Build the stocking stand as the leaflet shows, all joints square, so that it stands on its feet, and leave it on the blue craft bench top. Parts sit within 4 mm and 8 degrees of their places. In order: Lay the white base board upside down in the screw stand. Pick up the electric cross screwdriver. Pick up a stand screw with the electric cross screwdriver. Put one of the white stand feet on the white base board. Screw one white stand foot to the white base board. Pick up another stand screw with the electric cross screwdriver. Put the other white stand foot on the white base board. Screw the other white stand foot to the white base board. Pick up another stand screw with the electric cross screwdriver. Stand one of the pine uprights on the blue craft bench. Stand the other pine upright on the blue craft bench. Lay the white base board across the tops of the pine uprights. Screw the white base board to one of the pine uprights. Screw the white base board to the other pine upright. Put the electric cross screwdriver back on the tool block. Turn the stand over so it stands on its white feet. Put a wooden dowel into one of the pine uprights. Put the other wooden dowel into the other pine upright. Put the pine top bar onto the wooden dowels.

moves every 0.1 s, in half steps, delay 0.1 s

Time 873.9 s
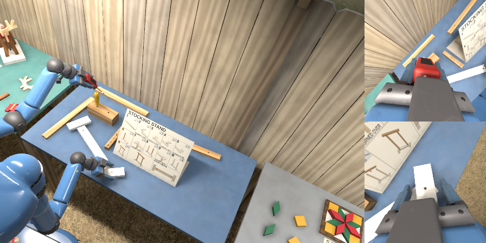C551 R462879454570571513519500402077e403854371 L424794540557573538516536408046e350797466

hold
R499498498500500500460
R499498498500500500460
R499498498500500500460
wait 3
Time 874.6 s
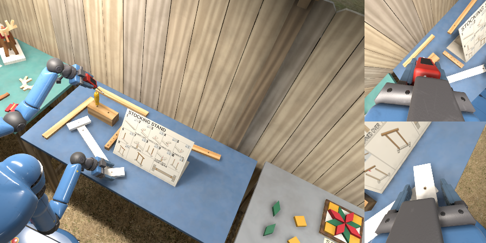C551 R462879454569571513519500402077e403854371 L424794540557573538516536408046e350797466

hold
R500500500502500499460
R500500500502500499460
R500500500500500500490
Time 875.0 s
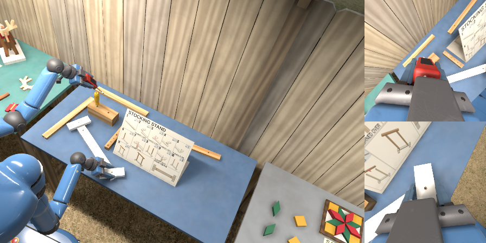C551 R462879454570570513519500402048e403854370 L424794540557573538516536408046e350797466

R500500500500500500490
R500500500500500500490
hold
hold
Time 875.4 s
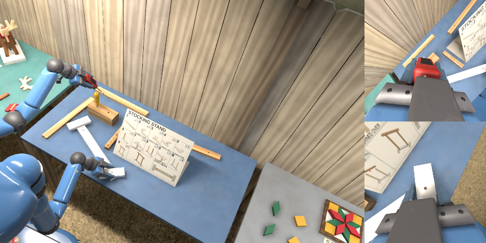C551 R462879454570571513519500402048e403854371 L424794540557573538516536408046e350797466

hold
hold
R499490498
R499478498
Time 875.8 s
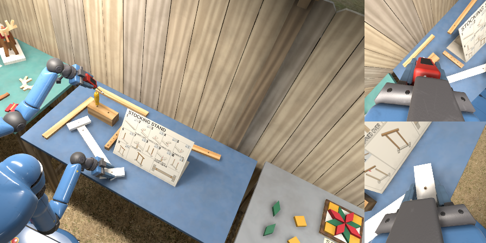C551 R462878454570571513519500402048e403854371 L424794540557573538516536408046e350797466

R500462500500498500500
R500450500501496502500
R500454500499488503500
R502466499499476503500
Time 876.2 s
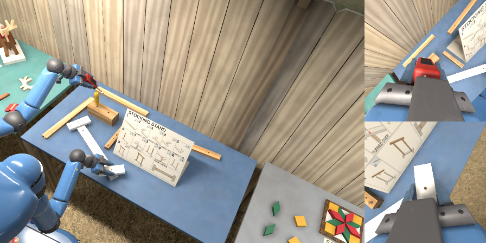C551 R462869455568572516524500403048e403854372 L424794540557573538516536408046e350797466

R504482499499462503500
R500494500501452502500
R498498501502456499500
R496502499503468497500
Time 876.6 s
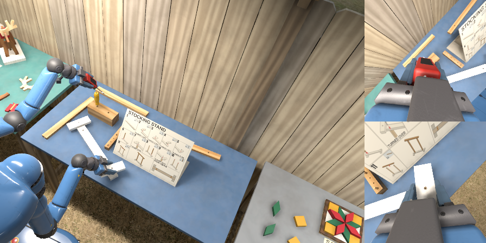C551 R462867455559573536553500415048e400854364 L424794540557573538516536408046e350797466

R496514499503480497500
R497524499503488497500
R500530500
R500532500
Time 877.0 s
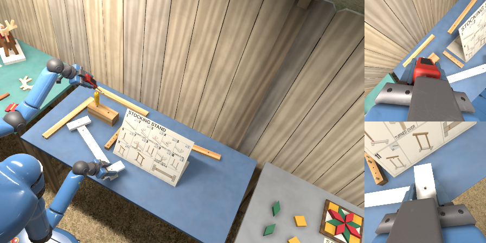C551 R462872455556571544561500421048e397854359 L424794540557573538516536408046e350797466

R499524498
R499512498
R499504498
hold
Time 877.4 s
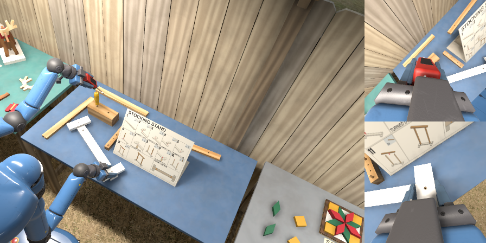C551 R462876455556571544561500421048e397853358 L424794540557573538516536408046e350797466

hold
hold
R498502501
R498504501
R500508500
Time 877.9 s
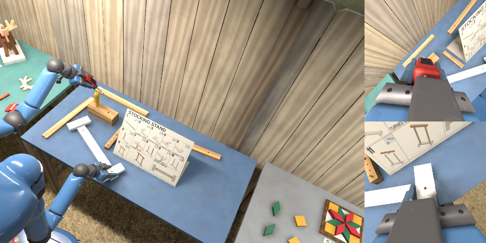C551 R462877455556571544561500421048e397853358 L424794540557573538516536408046e350797466

R500510500497502499500
R499510498
R497508499500500500500
R499506498
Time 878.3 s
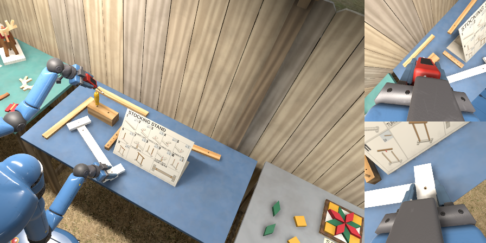C551 R462879455556571543561499420048e397853358 L424794540557573538516536408046e350797466

R500504500
hold
L500498500
hold
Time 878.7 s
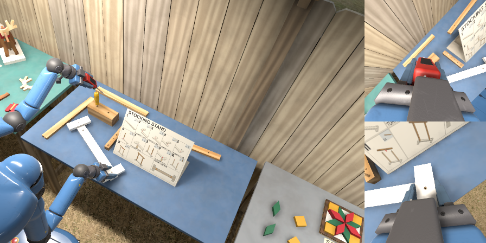C551 R462879455556571543561499421048e397853358 L424794540557573538516536408046e350797466

hold
R500500500
hold
hold
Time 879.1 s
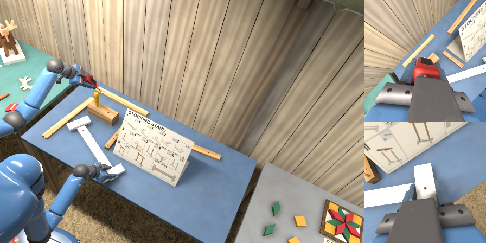C551 R462879455556571543561499421048e397853358 L424794540557573538516536408046e350797466

hold
R499498498
hold
R500498500
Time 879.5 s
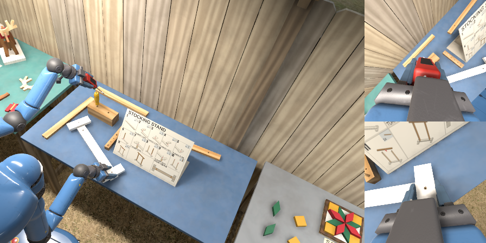C551 R462879455556571543561500421048e397853358 L424794540557573538516536408046e350797466

hold
R500498500500500500523
hold
hold
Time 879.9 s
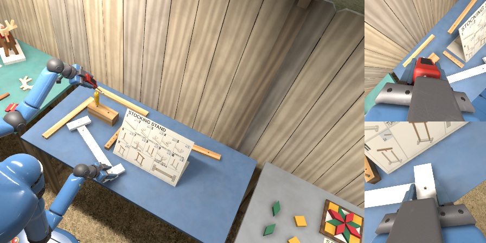C551 R462879455556571543561500421055e397853358 L424794540557573538516536408046e350797466

hold
hold
R499496498 L506500494499502503500
R499488498 L517506483499506509500
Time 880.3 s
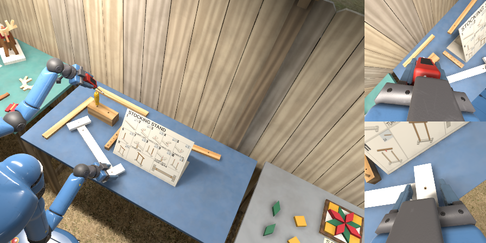C551 R462879455556571543561500421071e397853358 L424794540557573537515535408046e351797466

R499470498 L538514463497514516500
R500452500498498501506 L559522441494522524500
R493452511492494503500 L568522423490522525500
R485470522484488503500 L569520407485520522500
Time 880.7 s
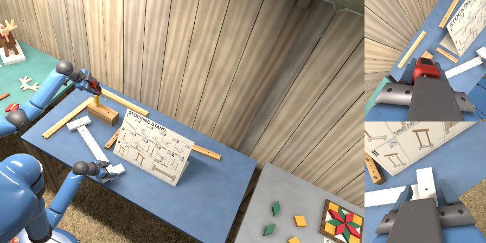C551 R461870456555572542562498422072e399854362 L436799528549583526497531405046e359789462

R469492539474478505500 L562518401480518516500
R454508555467466508500 L557514397476514511500
R438512565462460507500 L552514395475508507500
R425506569462456507500 L550516391473504503500
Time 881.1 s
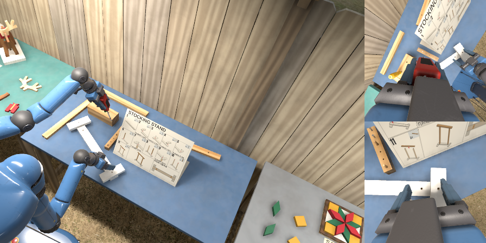C551 R452871467543584535579484441077e405854377 L449803506542590506484514402046e368782456

R417500572466452506500 L545520388473504503500
R416498574469450503500 L539524388476506504500
R421500575471448502500 L533532391483510506500
R429504574473448503500 L528540394492514507500
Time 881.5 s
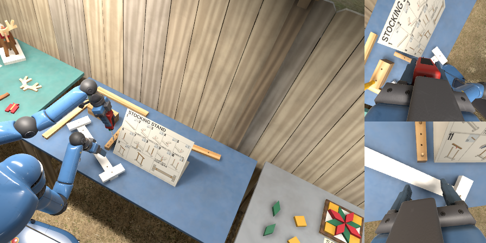C551 R434871484529592526595476479077e406851397 L458810481539591488479496402046e373785447

R444508569476448504500 L523546396498520507500
R454512563475448507500 L517554398505526509500
R465510557474448509500 L511556411510528509500
R473508550476450511500 L506556428512526509500
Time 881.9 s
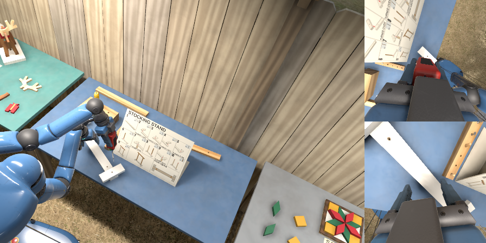C551 R423874498516597515595481523077e407843414 L463821459530594485462497407046e377793436

R479504543478450514500 L502548453508518506500
R486500537478452516500 L499538479505508502500
R491496529483462512500 L499524496
R493496517489474510500 L498514501
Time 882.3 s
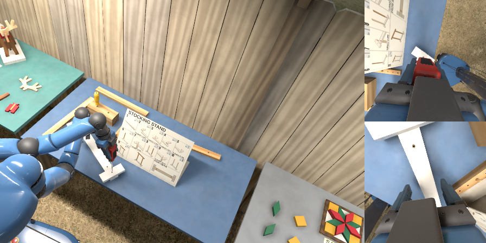C551 R420874507503600502583496556077e409834428 L463831453526596487455500411046e377798431

R496496508494486506500 L498504501
hold
hold
hold
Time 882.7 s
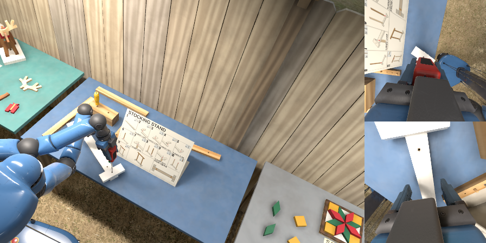C551 R419874508500600500579501561077e410832430 L463832453526596487455500411046e376798431

hold
R500510500 L498500501
R500520500502500499500
R499528498 L497504499
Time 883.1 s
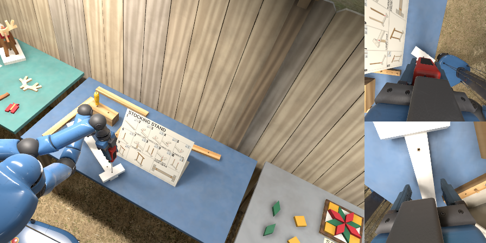C551 R420876508500600500579500561077e410833430 L463832453526596487455500411046e376798431

R497532499 L497506499
R497532499 L497508499
R500528500 L497506499
R500524500 L497504499
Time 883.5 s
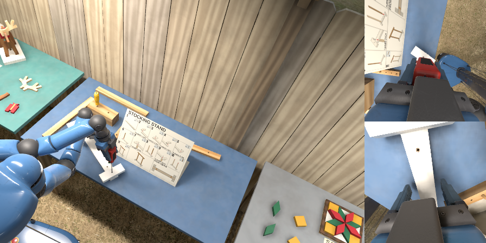C551 R419883508500600500579500561077e410834429 L462834453526596487455500411046e376800431

R499520498 L500500500
R499514498 L500498500
R500508500
hold
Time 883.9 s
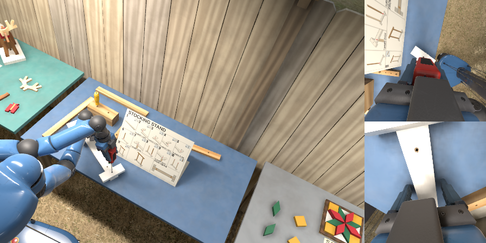C551 R419887507500600500579500561077e410834428 L462835453526596487455500411046e376800431

hold
R498498501500500500460
R500498500500500500460
R499498498500500500460
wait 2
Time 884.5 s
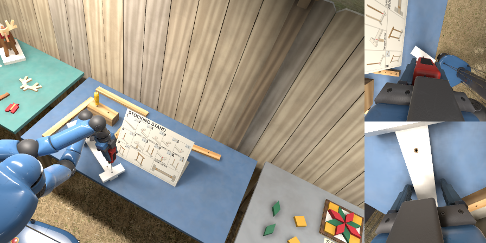C551 R419887508500600500579500561072e410834428 L462835453526596487455500411046e376800431

R500500500500500500460
R500500500500500500460
R500500500500500500490
R500500500500500500490
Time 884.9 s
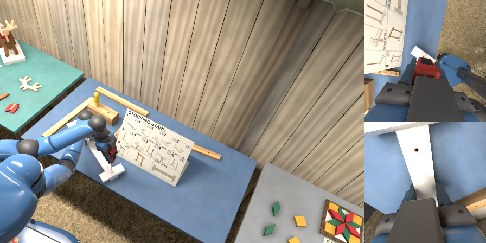C551 R419887507500600500579500561049e410834428 L462835453526596487455500411046e376800431

R500500500500500500490
hold
hold
hold
